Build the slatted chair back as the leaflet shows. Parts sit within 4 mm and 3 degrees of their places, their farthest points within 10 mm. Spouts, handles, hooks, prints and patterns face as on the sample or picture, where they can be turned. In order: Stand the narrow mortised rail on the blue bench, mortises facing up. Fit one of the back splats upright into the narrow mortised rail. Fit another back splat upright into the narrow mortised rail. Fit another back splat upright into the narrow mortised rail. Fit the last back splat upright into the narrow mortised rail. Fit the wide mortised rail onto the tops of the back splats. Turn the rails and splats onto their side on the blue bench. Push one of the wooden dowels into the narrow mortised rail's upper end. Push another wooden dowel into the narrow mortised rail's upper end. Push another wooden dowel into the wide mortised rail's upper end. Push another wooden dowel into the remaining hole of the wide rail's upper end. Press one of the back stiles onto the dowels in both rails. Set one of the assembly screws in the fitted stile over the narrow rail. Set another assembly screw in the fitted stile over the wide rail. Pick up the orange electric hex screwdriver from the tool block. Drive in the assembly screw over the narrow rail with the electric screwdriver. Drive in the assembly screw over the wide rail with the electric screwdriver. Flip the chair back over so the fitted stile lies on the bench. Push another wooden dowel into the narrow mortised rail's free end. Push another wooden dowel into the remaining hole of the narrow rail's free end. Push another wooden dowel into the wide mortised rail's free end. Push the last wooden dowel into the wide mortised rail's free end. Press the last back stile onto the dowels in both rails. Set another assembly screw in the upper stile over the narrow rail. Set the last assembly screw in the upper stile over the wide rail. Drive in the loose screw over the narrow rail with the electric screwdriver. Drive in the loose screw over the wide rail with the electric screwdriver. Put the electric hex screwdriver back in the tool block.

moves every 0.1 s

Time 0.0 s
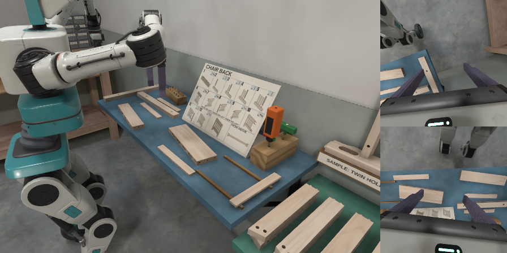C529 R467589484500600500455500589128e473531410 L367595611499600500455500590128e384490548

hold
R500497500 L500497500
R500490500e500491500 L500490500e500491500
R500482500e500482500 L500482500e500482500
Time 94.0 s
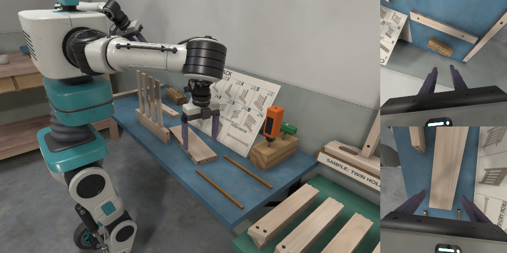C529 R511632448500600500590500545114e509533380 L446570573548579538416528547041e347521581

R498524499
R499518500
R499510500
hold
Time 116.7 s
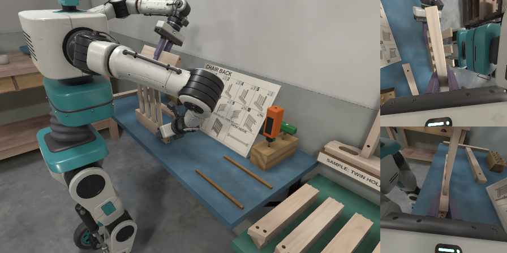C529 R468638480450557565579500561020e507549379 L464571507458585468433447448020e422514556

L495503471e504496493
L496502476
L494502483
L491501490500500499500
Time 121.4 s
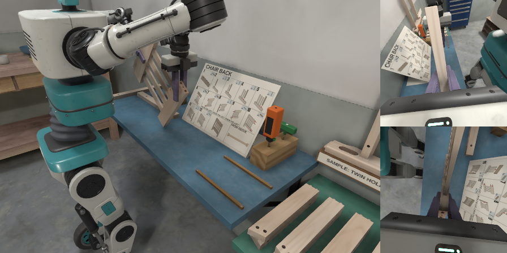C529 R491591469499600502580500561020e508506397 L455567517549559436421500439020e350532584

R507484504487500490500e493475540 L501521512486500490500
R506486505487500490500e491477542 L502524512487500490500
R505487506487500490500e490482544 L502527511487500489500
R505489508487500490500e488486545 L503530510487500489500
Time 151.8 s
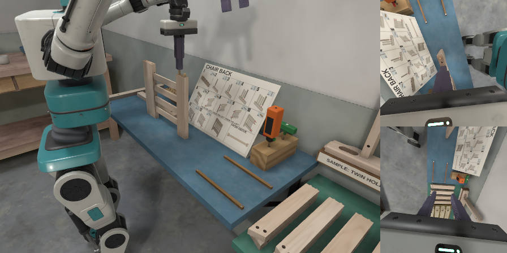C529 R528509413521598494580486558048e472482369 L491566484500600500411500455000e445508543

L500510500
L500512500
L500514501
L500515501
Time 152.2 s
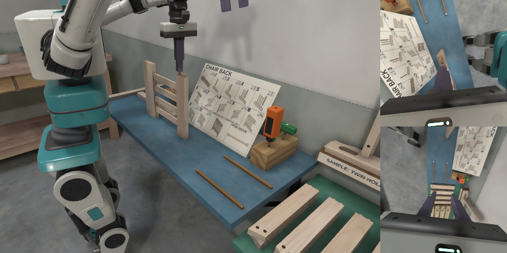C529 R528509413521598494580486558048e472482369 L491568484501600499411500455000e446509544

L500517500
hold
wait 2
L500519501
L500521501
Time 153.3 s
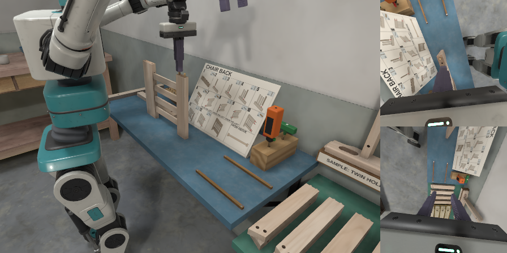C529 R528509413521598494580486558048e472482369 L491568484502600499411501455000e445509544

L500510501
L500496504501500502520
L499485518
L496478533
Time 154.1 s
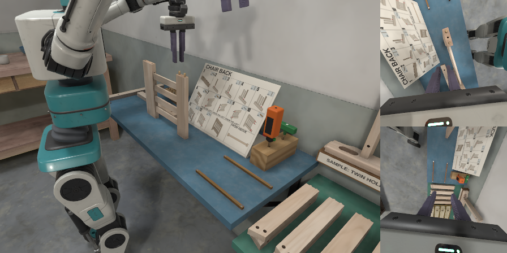C529 R529509413521598494580486558048e472482369 L489565508500600500411500455020e435509560

L495525546
L495527545
L496527545
L496527545500500500500
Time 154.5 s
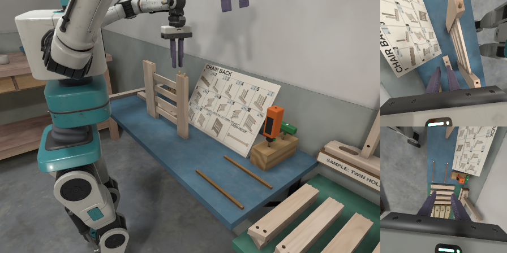C529 R528509413521598494580486558048e472482369 L487577528500600500411500455020e426517572

L495528545
L496529544
L496529543
L496530542e481511512
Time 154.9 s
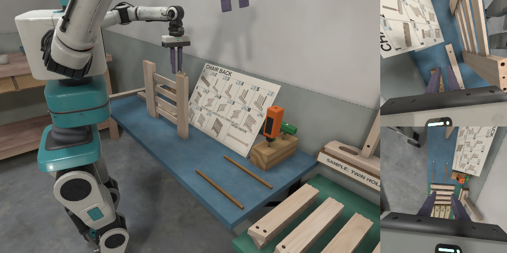C529 R528509413521598494580486558048e472482369 L484589548500600500411500455020e416525580

L496533541
L497535539
L497538536
L497539533
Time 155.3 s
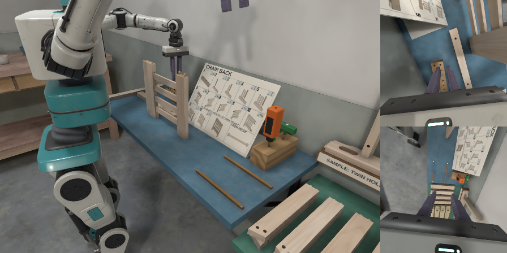C529 R528509413521598494580486558048e472482369 L483605565500600500411500455020e410531584

L497538528
L498535522
L499529514
L500521507
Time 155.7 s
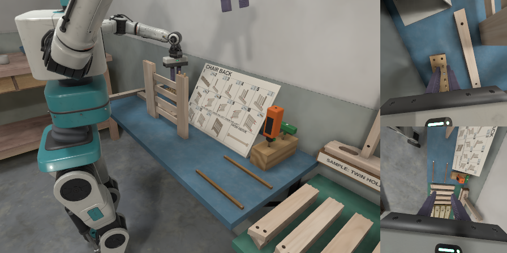C529 R528509413521598494580486558048e472482369 L481620575500600500411500455020e409538584

L500510502
L500503500
hold
hold
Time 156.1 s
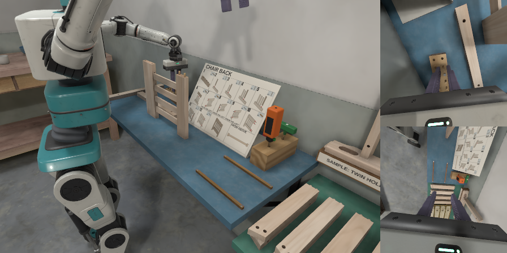C529 R528509413521598494580486558048e472482369 L482623576500600500411500455020e409539584

hold
L501506500
L501513500
L500515499
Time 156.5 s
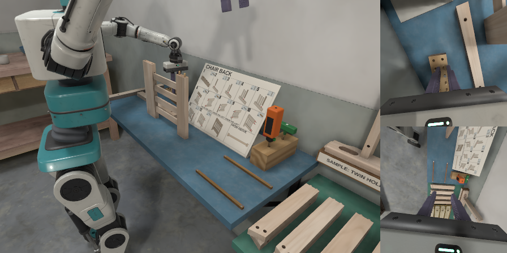C529 R528509413521598494580486558048e472482369 L482627576500600500411500455020e409540584

L500512499
L500507500
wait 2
L500500500500500500480
hold
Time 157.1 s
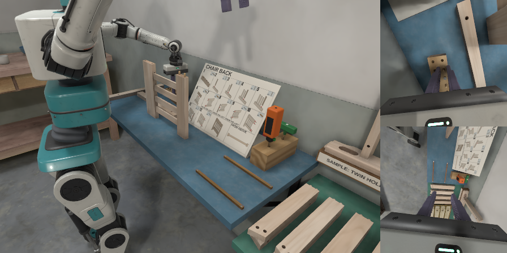C529 R528509413521598494580486558048e472482369 L482629576500600500411500455020e410541584

hold
hold
hold
hold
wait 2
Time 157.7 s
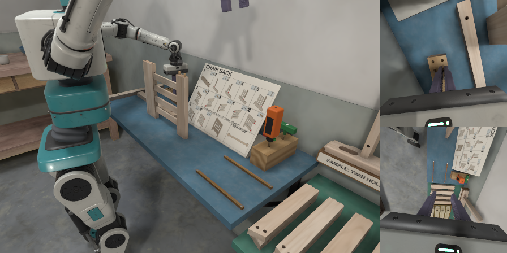C529 R528509413521598494580486558048e472482369 L482629576500600500411500455006e410541584

L501486500
L500473499
L497467495
L494466490499499501500e495484502
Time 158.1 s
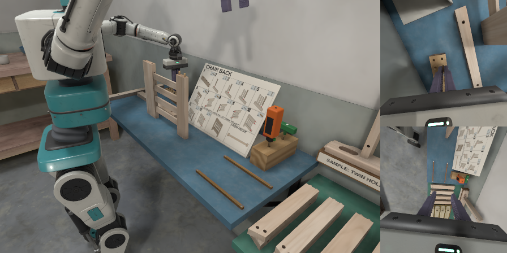C529 R528509413521598494580487558048e472482369 L482622575500600500411500455006e408538584

L490464482499498502500e494481502
L486463476499498502500
L485462473
L485461472
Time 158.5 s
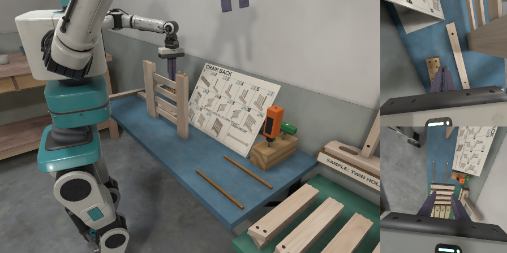C529 R528509413521598494580487558048e472482369 L477605567499600500412499452006e405530586

L486461471499501500500
L487461472499502500500
L487460473500502500500
L488460473501502499500
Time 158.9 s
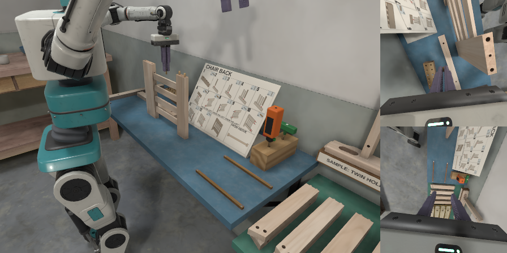C529 R528509413521598494580487558048e472482369 L470586553500600499411500454006e403524586

L488461472501502499500
L488461471500502500500e504481495
L487463470e505478493
L485466469500500500500
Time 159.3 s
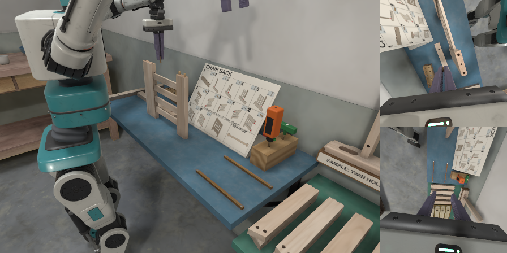C529 R528509413521598494580487558048e472482369 L465568540502600500410501456006e404516583

L484474469500499501500
L485483471
L489496480499499501500
L494506489499499501500
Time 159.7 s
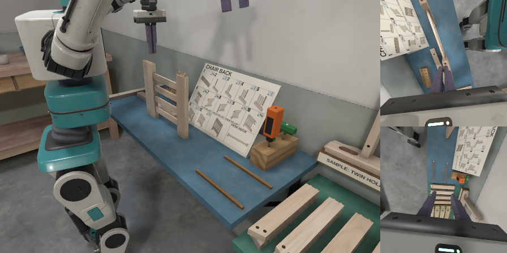C529 R528509413521598494580487558048e472482369 L459561528501600501411501455006e407510580

L498507496
hold
hold
hold
hold
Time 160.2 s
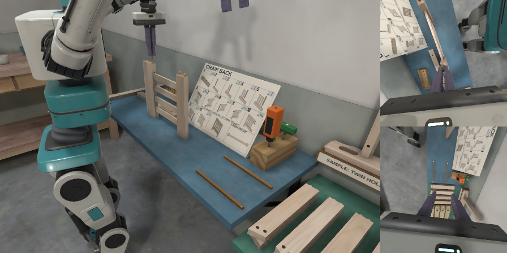C529 R528509413521598494580486558048e472482369 L458562527500600500411500455006e408511580

L500504500
L501508500
L501509500
L501507500
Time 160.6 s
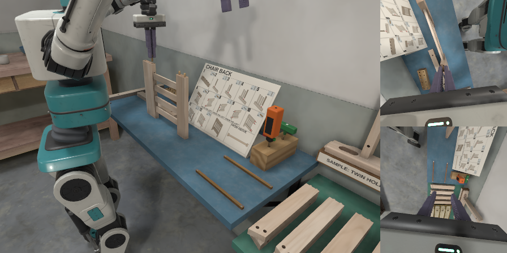C529 R528509413521598494580486558048e472482369 L458565527500600500411500455006e408512581

L500506500
L500505500
L500505500
L500506500
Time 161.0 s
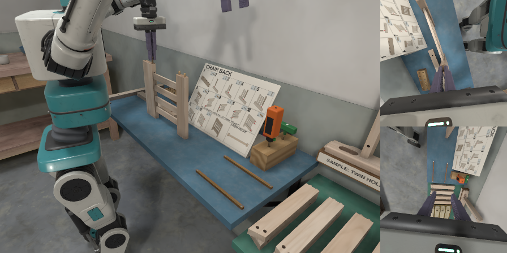C529 R528509413521598494580486558048e472482369 L458567527500600500411500455006e408513581

hold
L500502500
hold
hold
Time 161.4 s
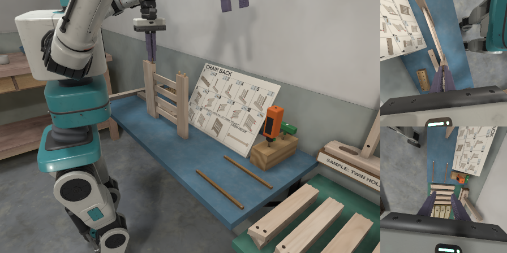C529 R528509413521598494580486558048e472482369 L458568527500600500411500455006e408513581

L500504500
L500506500
L500507500
L501507500
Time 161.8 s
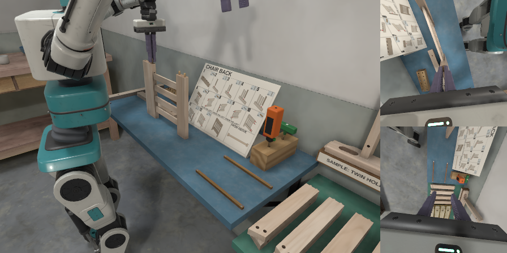C529 R528509413521598494580486558048e472482369 L458569527500600500411500455006e408514581

L500504500
L500500500500500500511
hold
hold
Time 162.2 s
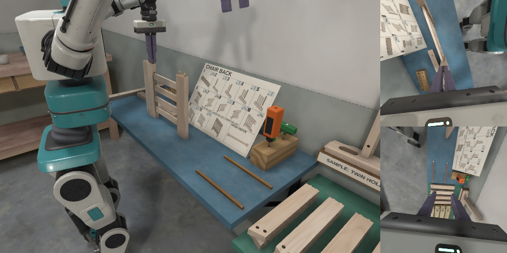C529 R529509413521598494580487558048e472482369 L458570527500600500411500455006e408514581

hold
hold
hold
L500499500
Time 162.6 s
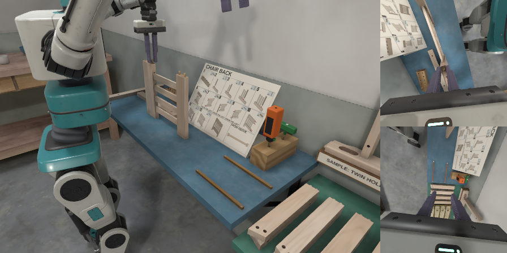C529 R528509413521598494580486558048e472482369 L458570527500600500411500455017e408514581

L500493500
L500487500
L500487500
L500491500
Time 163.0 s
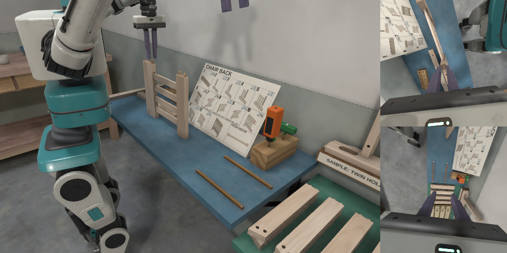C529 R528509413521598494580486558048e472482369 L458565527500600500411500455017e408513581

L500496500
hold
L500500500
L500500500500500500483
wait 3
